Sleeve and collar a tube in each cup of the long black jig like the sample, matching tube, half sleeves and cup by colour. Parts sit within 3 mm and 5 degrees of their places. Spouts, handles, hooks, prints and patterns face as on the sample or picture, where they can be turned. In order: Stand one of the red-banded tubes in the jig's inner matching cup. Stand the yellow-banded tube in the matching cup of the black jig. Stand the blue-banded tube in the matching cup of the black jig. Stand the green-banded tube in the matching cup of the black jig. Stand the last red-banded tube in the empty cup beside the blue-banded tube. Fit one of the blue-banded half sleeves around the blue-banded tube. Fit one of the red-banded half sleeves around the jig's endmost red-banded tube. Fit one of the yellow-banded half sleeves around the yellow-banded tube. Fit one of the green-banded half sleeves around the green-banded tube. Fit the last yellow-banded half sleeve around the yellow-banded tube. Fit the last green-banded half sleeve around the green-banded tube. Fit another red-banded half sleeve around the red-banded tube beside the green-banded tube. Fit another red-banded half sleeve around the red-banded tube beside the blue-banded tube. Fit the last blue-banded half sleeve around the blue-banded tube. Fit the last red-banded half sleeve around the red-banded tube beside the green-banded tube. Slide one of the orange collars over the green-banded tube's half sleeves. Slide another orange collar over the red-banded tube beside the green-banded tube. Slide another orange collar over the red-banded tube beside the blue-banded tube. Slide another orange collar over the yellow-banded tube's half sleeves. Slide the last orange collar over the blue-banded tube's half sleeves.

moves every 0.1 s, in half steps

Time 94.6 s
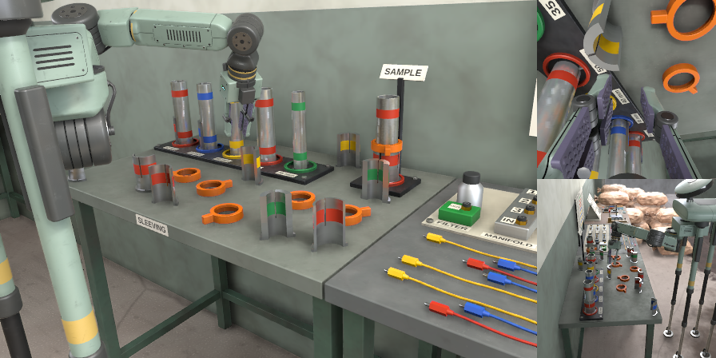C520 R476570538483590539410502456029e394508522

R577512492
R545520496501502498500
R517518500
hold
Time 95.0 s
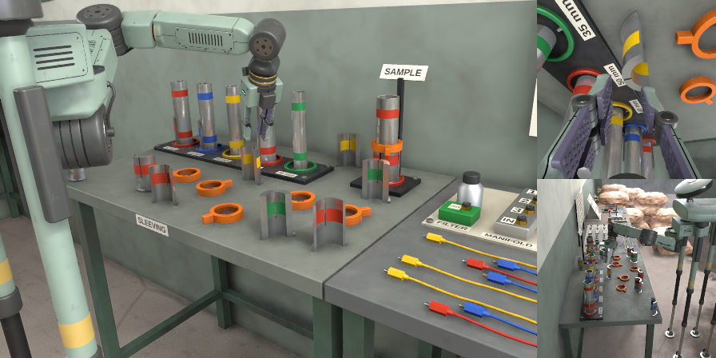C520 R485573538483590539410502457029e406509525

hold
hold
R500500500
R500502500
R500516500
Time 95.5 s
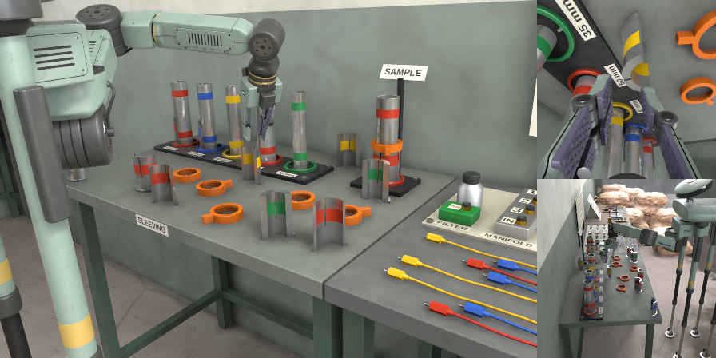C520 R485573538484590540410503457029e406510525

R498530499
R498540499
R500538500
R500530500
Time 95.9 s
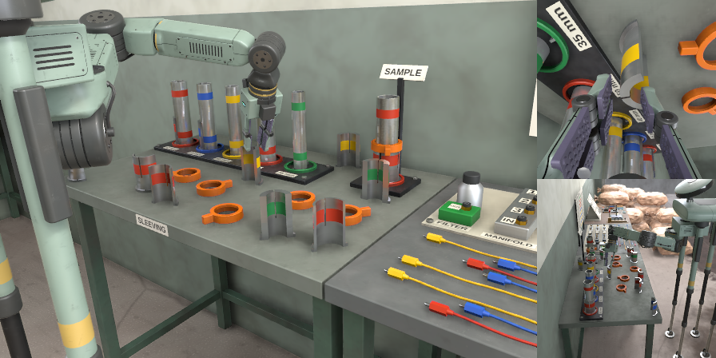C520 R485580537483590539410502457029e406513526

R500518500e500518507
R500510500e501514506
Re499504502
hold
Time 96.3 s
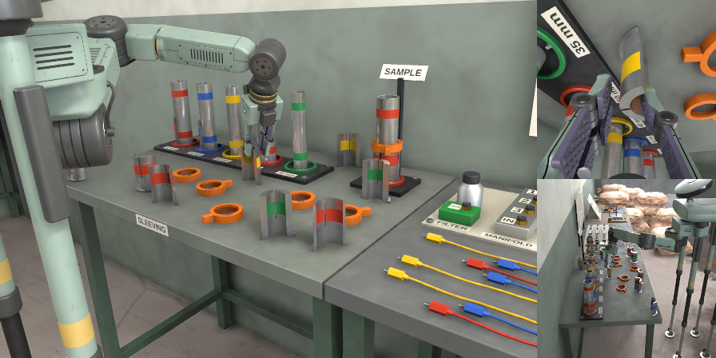C520 R485583538484590539410503457029e407515527

R500500500500500500471
hold
R500500500
hold
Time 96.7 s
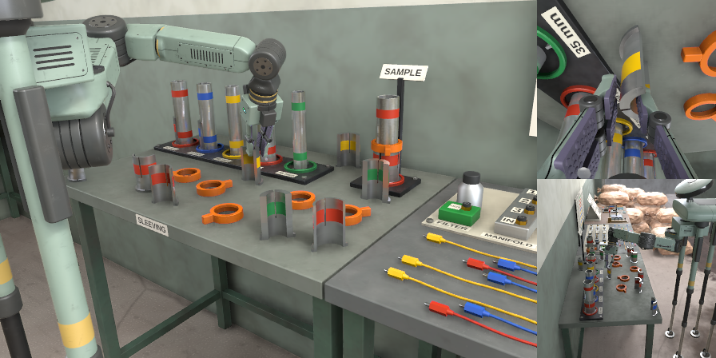C520 R485583538484590539410503457016e407515527

hold
hold
hold
hold
